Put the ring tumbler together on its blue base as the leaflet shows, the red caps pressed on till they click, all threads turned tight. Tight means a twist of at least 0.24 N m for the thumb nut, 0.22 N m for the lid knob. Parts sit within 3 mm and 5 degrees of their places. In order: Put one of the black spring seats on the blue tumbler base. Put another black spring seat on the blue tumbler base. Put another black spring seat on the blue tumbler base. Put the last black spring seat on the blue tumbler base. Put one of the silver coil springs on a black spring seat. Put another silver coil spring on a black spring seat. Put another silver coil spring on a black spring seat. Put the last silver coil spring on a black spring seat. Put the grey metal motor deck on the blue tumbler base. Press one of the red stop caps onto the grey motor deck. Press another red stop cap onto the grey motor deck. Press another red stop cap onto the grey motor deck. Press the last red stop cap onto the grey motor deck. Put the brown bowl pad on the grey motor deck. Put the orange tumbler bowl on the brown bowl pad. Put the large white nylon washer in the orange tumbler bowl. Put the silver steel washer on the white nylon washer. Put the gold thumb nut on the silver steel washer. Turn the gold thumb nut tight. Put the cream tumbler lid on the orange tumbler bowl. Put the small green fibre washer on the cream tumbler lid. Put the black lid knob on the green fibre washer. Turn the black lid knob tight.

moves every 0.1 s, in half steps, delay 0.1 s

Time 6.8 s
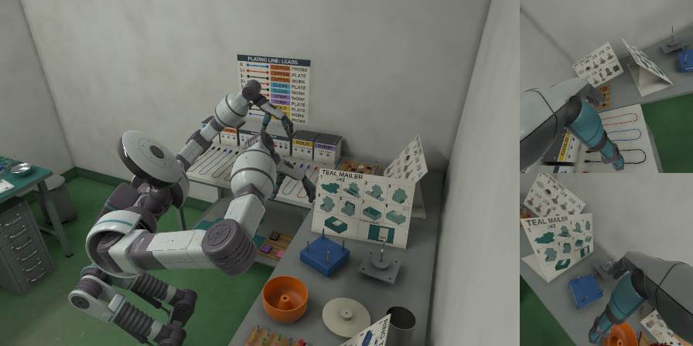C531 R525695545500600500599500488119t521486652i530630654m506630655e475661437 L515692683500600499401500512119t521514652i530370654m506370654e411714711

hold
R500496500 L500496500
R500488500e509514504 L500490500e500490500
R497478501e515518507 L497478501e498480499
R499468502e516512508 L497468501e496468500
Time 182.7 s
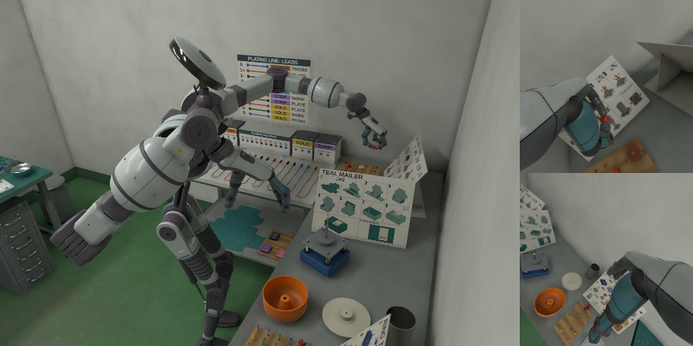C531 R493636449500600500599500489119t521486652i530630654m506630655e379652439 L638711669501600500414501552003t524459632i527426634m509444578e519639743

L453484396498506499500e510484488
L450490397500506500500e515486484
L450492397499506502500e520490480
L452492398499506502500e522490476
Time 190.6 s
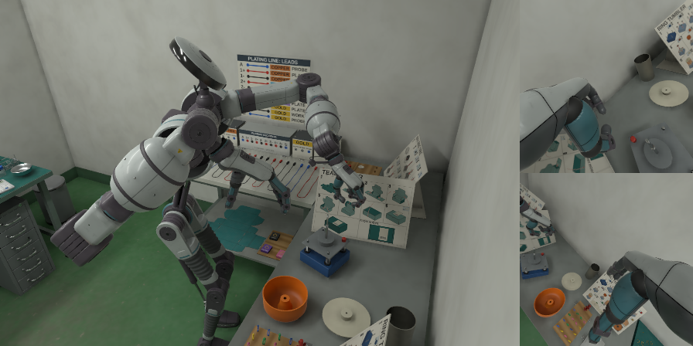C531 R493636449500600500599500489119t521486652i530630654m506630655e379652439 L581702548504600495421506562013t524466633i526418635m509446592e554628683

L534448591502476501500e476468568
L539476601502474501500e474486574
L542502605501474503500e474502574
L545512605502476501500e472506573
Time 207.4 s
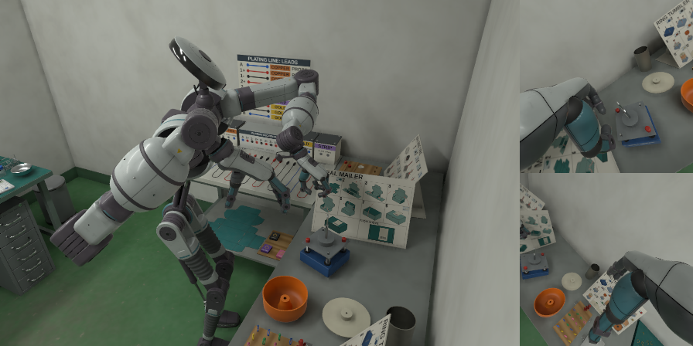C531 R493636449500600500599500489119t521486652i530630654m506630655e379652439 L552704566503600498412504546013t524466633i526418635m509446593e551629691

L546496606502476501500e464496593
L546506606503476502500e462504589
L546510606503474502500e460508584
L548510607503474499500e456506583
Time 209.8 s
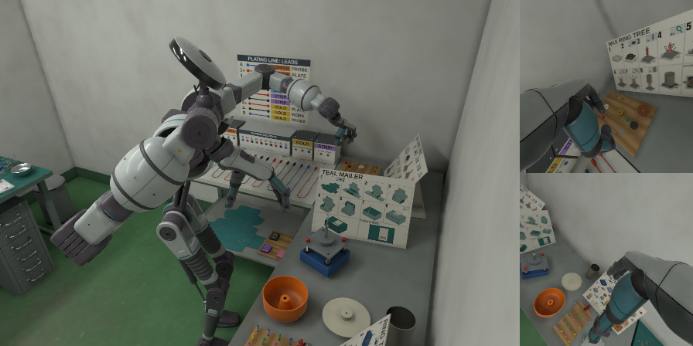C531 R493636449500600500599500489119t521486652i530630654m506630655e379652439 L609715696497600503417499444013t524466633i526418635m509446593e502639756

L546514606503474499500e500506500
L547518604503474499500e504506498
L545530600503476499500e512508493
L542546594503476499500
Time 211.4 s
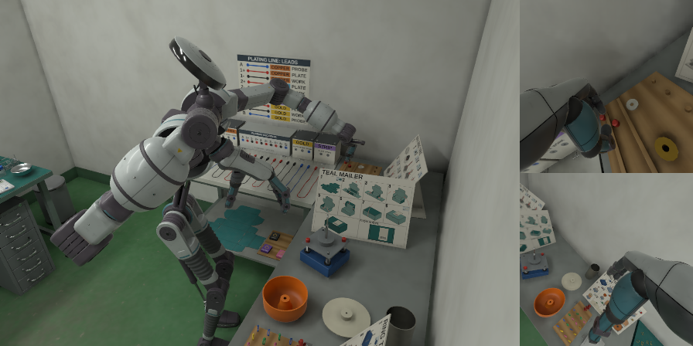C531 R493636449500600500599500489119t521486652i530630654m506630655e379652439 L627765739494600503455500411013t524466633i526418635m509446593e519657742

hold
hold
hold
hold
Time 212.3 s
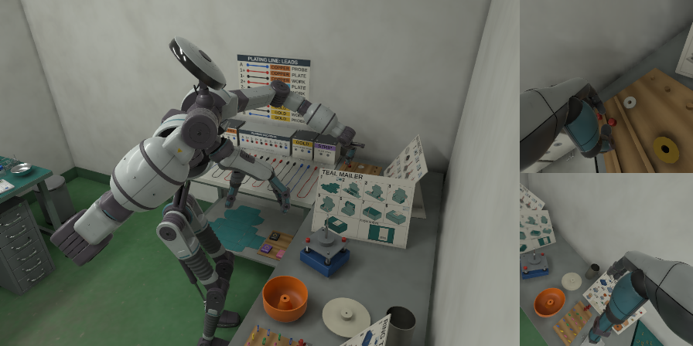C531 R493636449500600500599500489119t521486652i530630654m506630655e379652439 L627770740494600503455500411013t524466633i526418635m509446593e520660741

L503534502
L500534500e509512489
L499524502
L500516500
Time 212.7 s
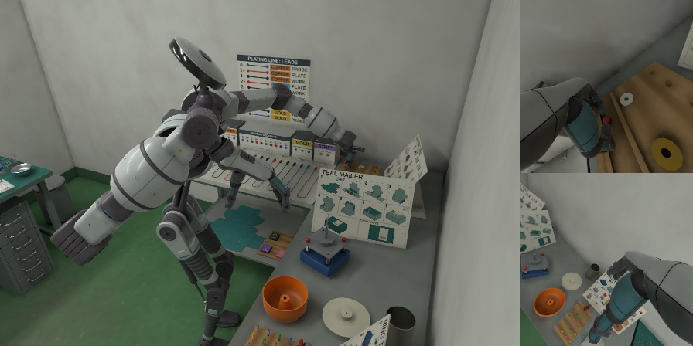C531 R493636449500600500599500489119t521486652i530630654m506630655e379652439 L628776741493600503456499410013t524466633i526418635m509446593e522663739

L500508500
hold
L498504499i500499501
hold
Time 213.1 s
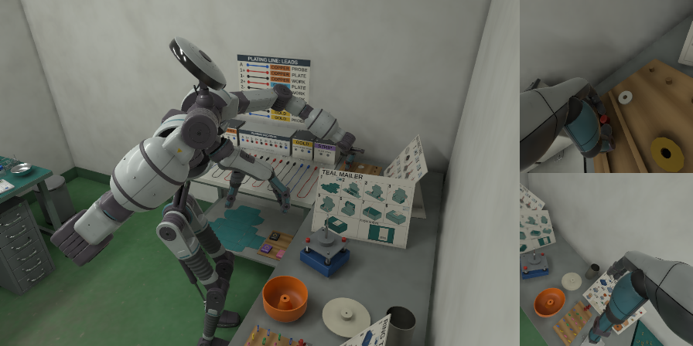C531 R493636449500600500599500489119t521486652i530630654m506630655e379652439 L628777740494600503456500410013t524466633i526418634m509446593e522663738

Lt500499500i500501501
Lt500495500i500504501
hold
Li500504500
Li500504500
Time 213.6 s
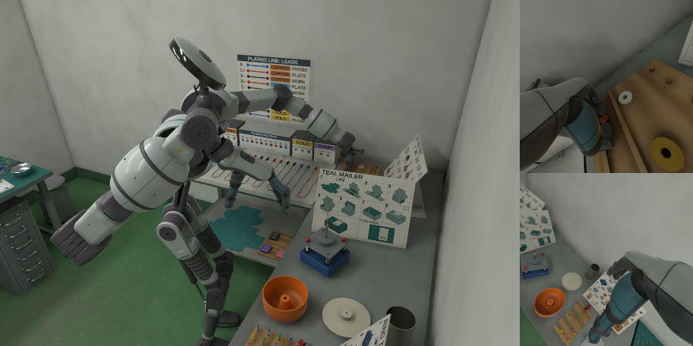C531 R493636449500600500599500489119t521486652i530630654m506630655e379652439 L628777741494600503456500410007t524461633i526422635m509446593e522663738

Li500504500
Lt500499500i500504501
Lt500502500i500499501
Lt500498499i500501500m500500499
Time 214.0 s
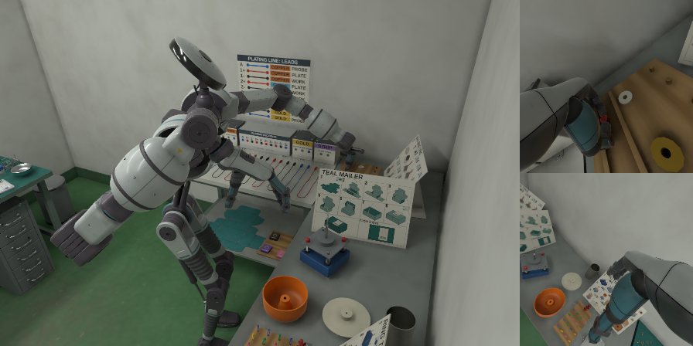C531 R493636449500600500599500489119t521486652i530630654m506630655e379652439 L628777741494600503456500410005t524461633i527425635m509446593e522663738

Lt501494497i501505497m500501496
Lt501491496i501508496
L500498500i501507497m500500496
L500490500t501492498i501508498m500500496
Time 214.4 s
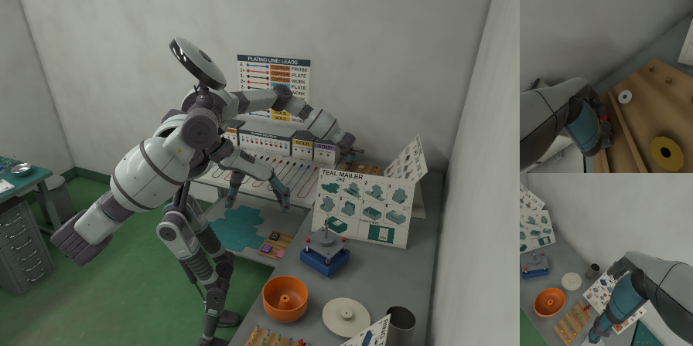C531 R493636449500600500599500489119t521486652i530630654m506630655e379652439 L628777740493600503456500410002t524459632i527426634m509447589e522663738

Lm500500496
Lm500500496
Lt501491497i502509496m500500496
hold
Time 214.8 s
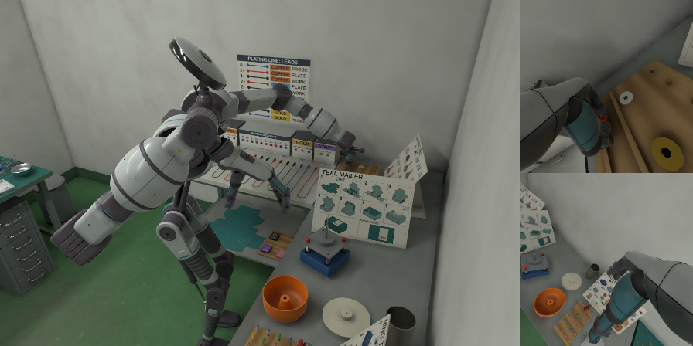C531 R493636449500600500599500489119t521486652i530630654m506630655e379652439 L628776740493600503456500410002t524459633i527426635m509446584e522663739

L500498500m500500496
L500492500
L500482500
L500470500m500498498
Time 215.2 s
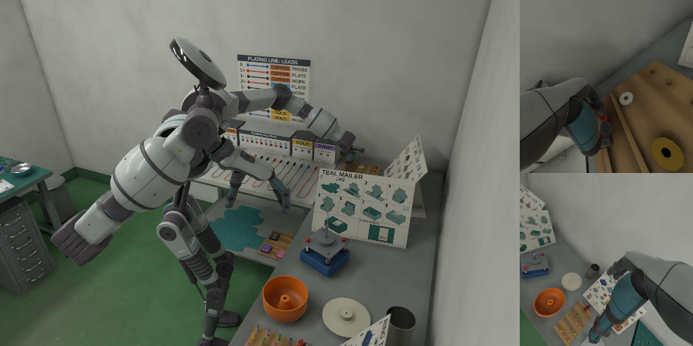C531 R493636449500600500599500489119t521486652i530630654m506630655e379652439 L628775740493600503456500410002t524459633i527426635m509446580e522662739

L500456500
L500438500e486466517
L501422498e483460520
L500402500e478454524
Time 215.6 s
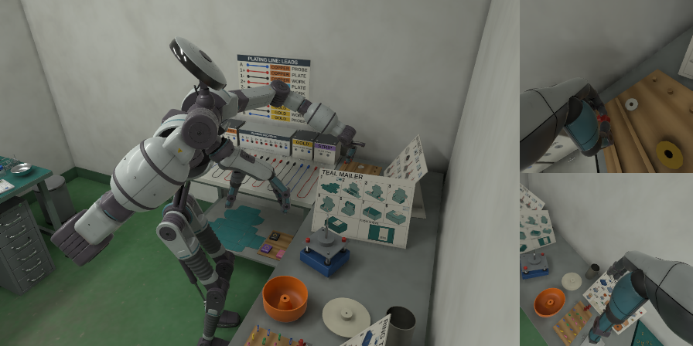C531 R493636450500600500599500489119t521486652i530630654m506630655e379652439 L628763740494600503456500410003t524459633i527426635m509444579e519656743

L500390500e475454524
L498384496500504500500e474454526
L498382492500508500500e472454525
L493384481499510502500e470458524
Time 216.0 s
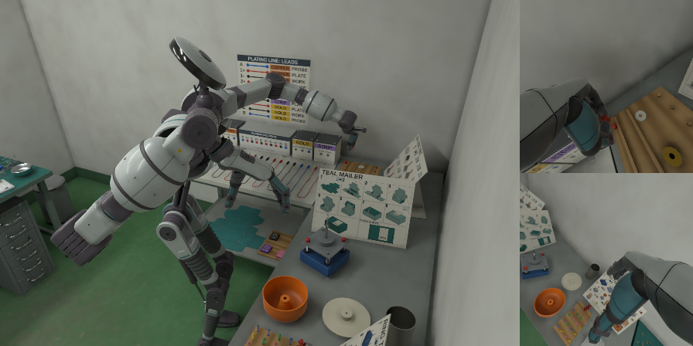C531 R493636449500600500599500489119t521486652i530630654m506630655e379652439 L627740740495600503454500411003t524459633i527426635m509444579e513647748

L489386465501512503500e476462518
L482400446502512501500e482464513
L478412427500512500500
L474428412499510502500
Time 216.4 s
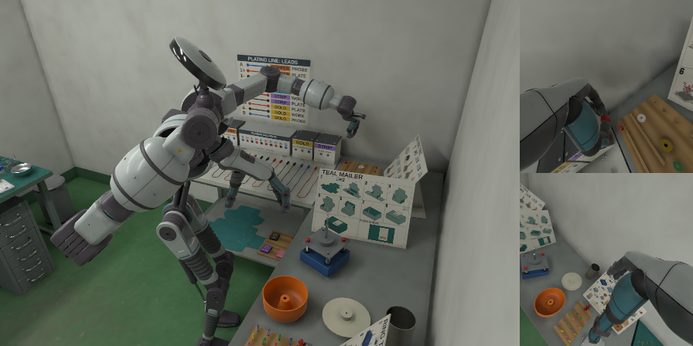C531 R493636449500600500599500489119t521486652i530630654m506630655e379652439 L624718730495600504446501416003t524459633i527426635m509444579e508640752

L468448401501510503500
L465466392501512503500e511484490
L465480387500512500500e516484486
L465488385500512500500e525488480
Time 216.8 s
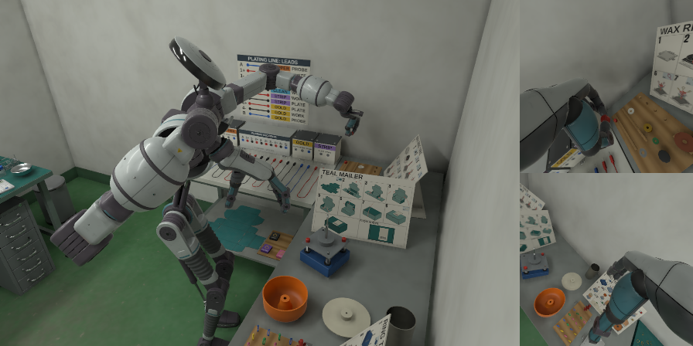C531 R493636449500600500599500489119t521486652i530630654m506630655e379651439 L618710709496600505440502420003t524459633i527426635m509444579e510636751

L463496384499510502500e530492476
L463496384499510502500e536494471
L465494385499512502500e538492467
L463496384501512503500e544492462
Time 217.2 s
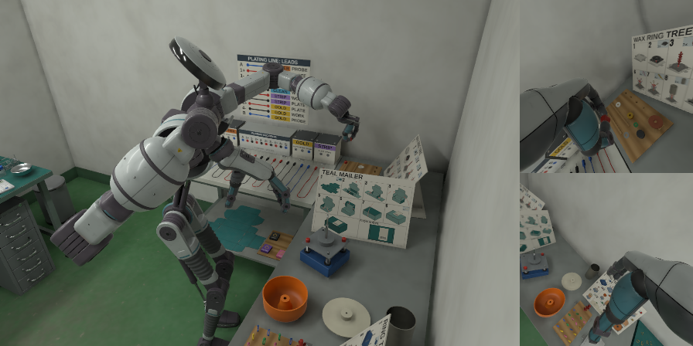C531 R493636449500600500599500489119t521486652i530630654m506630655e379652439 L610708685497600505434502425003t524459633i527426635m509444579e516635745

L463494384499512502500e543490459
L463492384500510500500e545492455
L465494385500510500500e547488449
L464498386499512502500e549494446
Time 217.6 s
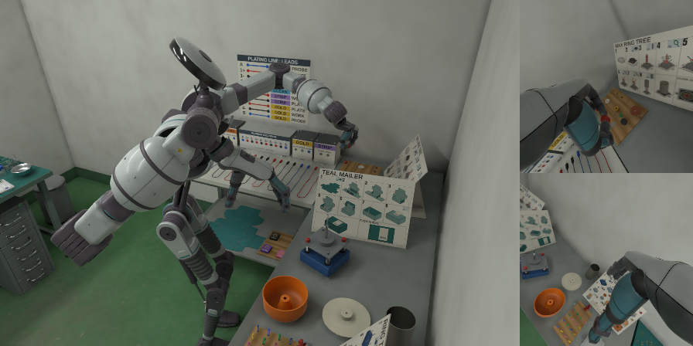C531 R493636449500600500599500489119t521486652i530630654m506630655e379652439 L603707662497600506428502430003t524459633i527426635m509444579e525633736

L464492386499512502500e548492443
L462496385501512503500e551492435
L465492385500512500500e551488428
L465494385500512500500e550490425
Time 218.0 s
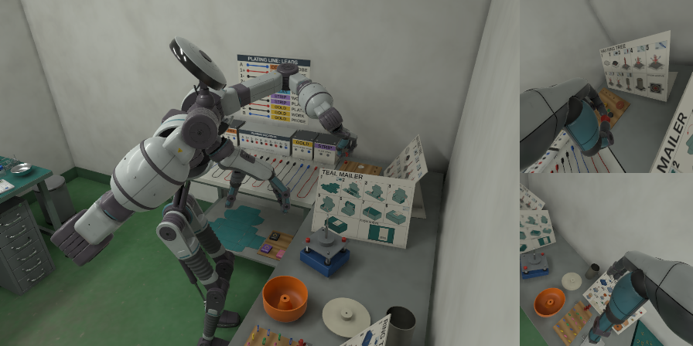C531 R493635450500600500599500489119t521486652i530630654m506630655e379651439 L595705638498600506423503437003t524459633i527426635m509444579e535631724

L464498386500510500500e551496421
L465492387500510500500e547494416
L464490386500512500500e543492414
L462494385500512500500t503492497e540472404
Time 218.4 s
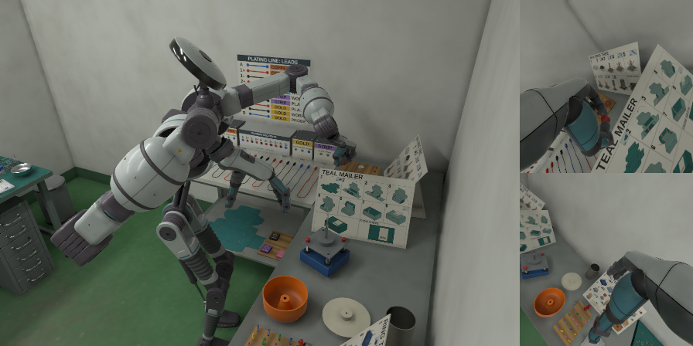C531 R493636449500600500599500489119t521486652i530630654m506630655e379651439 L588704615499600507418503443003t524459633i527426635m509444579e545629707

L462496385500512500500e535458397
L465490385500510500500e531464396
L464492386499510502500e525462395
L463496388499512502500e519458389
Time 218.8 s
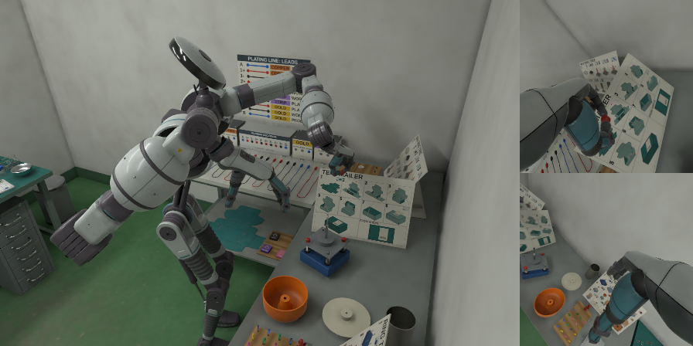C531 R493636449500600500599500489119t521486652i530630654m506630655e379651439 L580703591499600507414503449003t525459633i527427635m509444579e552622685

L465490387500512500500e515468388
L464492386500512500500e513488392
L464492386500512500500e509496397
L464496386500512500500e506502394
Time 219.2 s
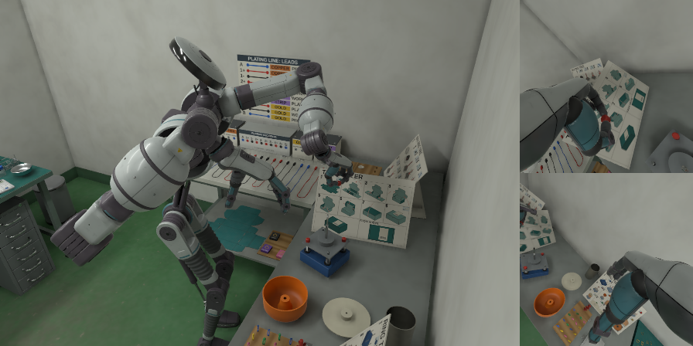C531 R493636449500600500599500489119t521486652i530630654m506630655e379651439 L573701568500600508410503457003t525459633i527427635m509444579e555617662

L464500386498512499500e502506397
L464508386498512499500e498508396
L463520391498510499500
L466542397500510500500
